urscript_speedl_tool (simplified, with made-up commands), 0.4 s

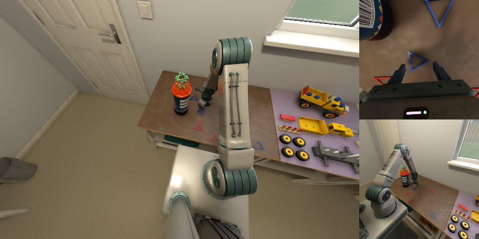R 179 756 518, 0 100 0, 69 0 73, 73. Base. Camera 1538, 0 87 49, 100 0 0

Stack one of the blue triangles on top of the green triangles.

speedl(in_tool([0.003, -0.002, 0.027, 0.00, 0.00, 0.00]), a=5)
rq_move(85)
set_base([0.000, 0.000, 0.000])
